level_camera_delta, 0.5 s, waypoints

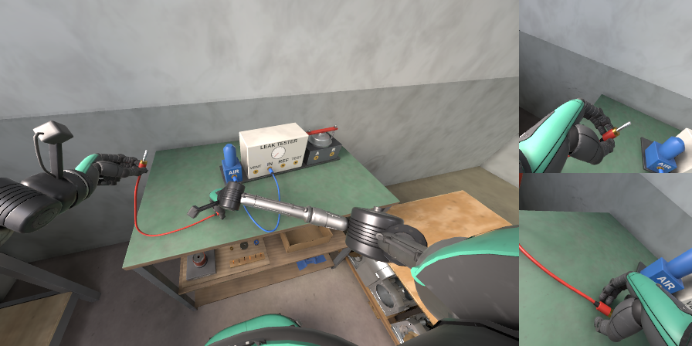R -141 549 365, -5 100 -2, -51 -1 86, 27, tips 15 26 124, 24 68 126, 6 68 125, -10 41 66, -22 40 59. L -303 300 329, 48 61 63, 80 0 -61, 10, tips 15 -34 124, 24 -59 125, 7 -60 124, -10 -43 56, -22 -42 51. Base. Camera 1384, 1 69 72, 100 -1 0

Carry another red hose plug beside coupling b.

R501502500500499500481t502515497i500490498m500491498r500500498l501500498 L500500500500500500490t502486495i499508498m499507498r500500500l500500500 B500500500
